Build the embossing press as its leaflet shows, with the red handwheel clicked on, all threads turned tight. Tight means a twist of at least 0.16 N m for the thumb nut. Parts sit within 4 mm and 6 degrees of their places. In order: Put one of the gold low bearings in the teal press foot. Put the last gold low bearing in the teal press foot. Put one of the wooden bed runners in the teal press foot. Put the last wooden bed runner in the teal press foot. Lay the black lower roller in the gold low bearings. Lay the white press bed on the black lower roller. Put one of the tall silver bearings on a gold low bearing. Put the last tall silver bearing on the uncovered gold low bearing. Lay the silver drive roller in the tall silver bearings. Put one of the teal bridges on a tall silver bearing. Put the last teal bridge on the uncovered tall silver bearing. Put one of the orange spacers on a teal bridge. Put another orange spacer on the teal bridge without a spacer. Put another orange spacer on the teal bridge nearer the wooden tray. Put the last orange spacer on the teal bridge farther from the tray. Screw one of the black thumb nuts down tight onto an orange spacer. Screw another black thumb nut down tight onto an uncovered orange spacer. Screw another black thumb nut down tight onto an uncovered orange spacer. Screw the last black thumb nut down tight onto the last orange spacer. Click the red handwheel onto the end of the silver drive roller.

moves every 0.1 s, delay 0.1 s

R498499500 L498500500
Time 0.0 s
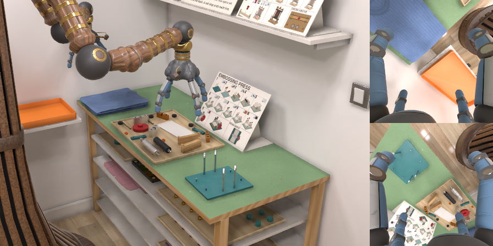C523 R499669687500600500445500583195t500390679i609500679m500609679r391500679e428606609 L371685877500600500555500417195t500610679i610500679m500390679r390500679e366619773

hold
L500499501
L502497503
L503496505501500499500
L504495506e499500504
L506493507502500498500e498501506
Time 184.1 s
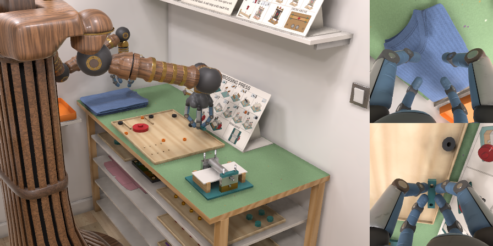C523 R520740799500600500600500495022t500478678i521503677m503520677r480497677e523648696 L415724907500600500563500422070t500545679i545500679m500455679r455500679e335691851

R503474452500483501500e511482456
R505479445499480501500
R505482442499479501500i491490495m493492496r508507496
R504483442499479501500e502485448
R504485442499478501500e499484449
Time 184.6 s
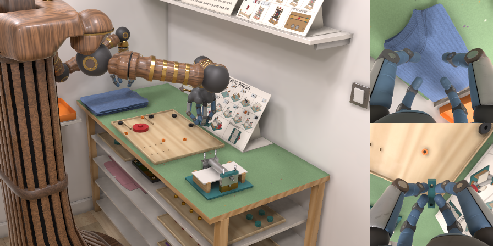C523 R522727776501600501597499524022t500478678i521503677m502520677r480498677e528639669 L415724907500600500563500422070t500545679i545500679m500455679r455500679e335691851

R504487442499478501500e495487447
R504489441499478501500i492491496m492493496r508508496e492486447
R504491441499478501500e489486448
R504493441499478500500e485488447
R504494440499478500500e482486449
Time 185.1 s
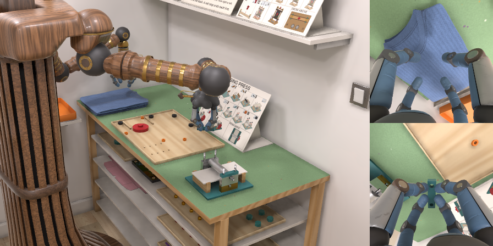C523 R524720741500600501576499565022t500478678i521502677m502520677r480498677e525630637 L415724907500600500563500422070t500545679i545500679m500455679r455500679e335691851

R504496440499478501500e479485449
R504497441499478501500t501508496m491492496r509509495e476489452
R504498443499479500500e474488455
R503501448499481500500e475490462
R502508464499487500500e483497476
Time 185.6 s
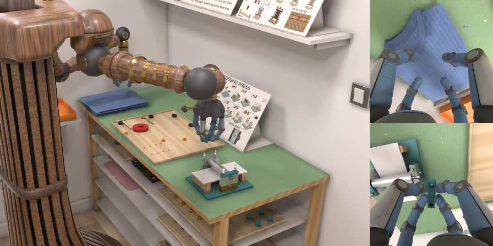C523 R527718708500600501542499591023t500478678i521502677m502521677r480498677e511622607 L415723907500600500563500422070t500545679i545500679m500455679r455500679e335691851

R501513482500493500500e493504492
R500510494
R500503498499500500500
hold
hold
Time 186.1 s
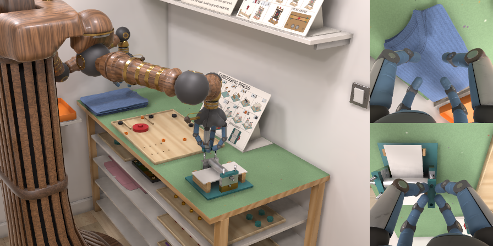C523 R528722698500600500529500596023t500478678i521502677m502521677r480498677e505622600 L415724907500600500563500422070t500545679i545500679m500455679r455500679e335691851

hold
hold
R499499500
R498499501
hold
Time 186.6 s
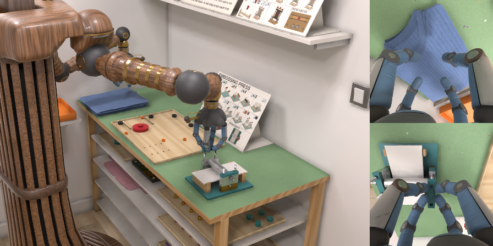C523 R528722698500600500529500596023t500478678i521502677m502521677r480498677e506622600 L415724907500600500563500422070t500545679i545500679m500455679r455500679e335691851

hold
hold
R498502499500499500500
R498506498501498499500
R498507498
R498506499
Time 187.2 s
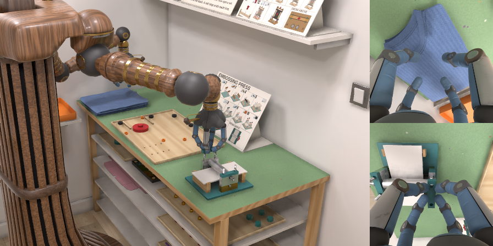C523 R527724697501600500528499596023t500478678i521502677m502521677r480498677e505623599 L415724907500600500563500422070t500545679i545500679m500455679r455500679e335691851

R499504500
hold
Rt501508496r508509496
Rt501508496
Rt501508496
R499504500t501508496
R499509500t501508496
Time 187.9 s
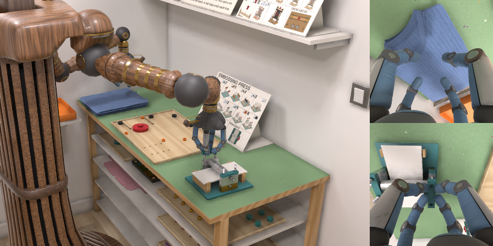C523 R527726697501600501527499596023t500478678i521502677m502521677r479498677e505625599 L415724907500600500563500422070t500545679i545500679m500455679r455500679e335691851

R499511499t501508496
R499510499t501508496
R499506500t501508496
Rt501508496
Rt501508496
